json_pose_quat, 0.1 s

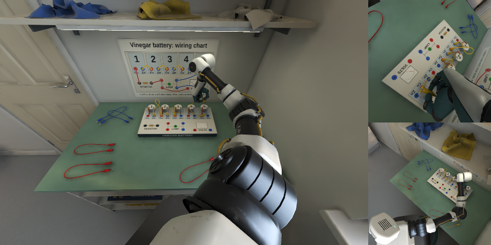R 348 -626 1037, -37 -39 -84, 61 58 -53, 1, tips 18 35 106, 18 57 109, 7 45 62, -10 43 56, -22 42 51. Base. Head -50 45. Camera 52 -69 1483, 44 -54 -72, -77 -64 1
{"arm": {"position": [0.348, -0.626, 1.037], "rotation": [0.096, -0.374, -0.885, 0.262], "gripper": 0.001, "thumb": [0.018, 0.035, 0.106], "index": [0.018, 0.057, 0.109], "middle": [0.007, 0.045, 0.062], "ring": [-0.010, 0.043, 0.056], "little": [-0.022, 0.042, 0.051]}, "base": [0.000, 0.000, 0.000], "head": [-0.881, 0.785]}

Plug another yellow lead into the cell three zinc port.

{"arm": {"position": [0.340, -0.628, 1.054], "rotation": [0.108, -0.470, -0.819, 0.309], "gripper": 0.000, "thumb": [0.019, 0.046, 0.100], "index": [0.020, 0.045, 0.102], "ring": [-0.011, 0.044, 0.055]}}
